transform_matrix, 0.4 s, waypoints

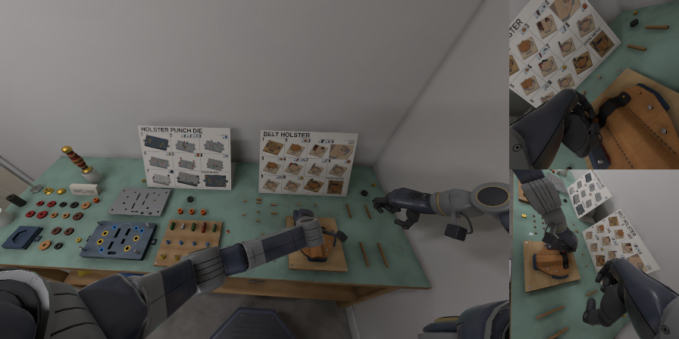R 415 -394 231, 0 0 -100, 70 71 0, 20, tips 17 22 107, 17 71 108, 6 43 74, -9 40 66, -21 39 59. L 458 -179 39, 0 0 -100, -98 18 0, 1, tips 17 -34 107, 19 -57 108, 7 -45 65, -10 -42 58, -22 -41 52. Base. Head 3 48. Camera 112 1 769, 67 4 -74, 5 -100 0
right matrix: -0.711 0.703 0.003 0.415 0.703 0.711 0.001 -0.394 -0.001 0.003 -1.000 0.231; gripper: 0.020; thumb: 0.017 0.022 0.107; index: 0.017 0.071 0.108; middle: 0.006 0.043 0.074; ring: -0.009 0.040 0.066; little: -0.021 0.039 0.059
left matrix: -0.185 -0.983 0.003 0.458 -0.983 0.185 0.004 -0.179 -0.004 -0.002 -1.000 0.039; gripper: 0.001; thumb: 0.017 -0.034 0.107; index: 0.019 -0.057 0.108; middle: 0.007 -0.045 0.065; ring: -0.010 -0.042 0.058; little: -0.022 -0.041 0.052
base: 0.000 0.000 0.000
head: 0.052 0.838

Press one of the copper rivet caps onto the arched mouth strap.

right matrix: -0.711 0.703 0.003 0.415 0.703 0.711 0.001 -0.394 -0.002 0.002 -1.000 0.231; middle: 0.006 0.044 0.074; ring: -0.010 0.041 0.066
left matrix: -0.183 -0.983 0.005 0.457 -0.983 0.183 0.004 -0.178 -0.005 -0.005 -1.000 0.035; gripper: 0.000; thumb: 0.019 -0.041 0.104; index: 0.019 -0.049 0.105; middle: 0.007 -0.045 0.064; ring: -0.011 -0.043 0.056; little: -0.022 -0.042 0.052
head: 0.054 0.838
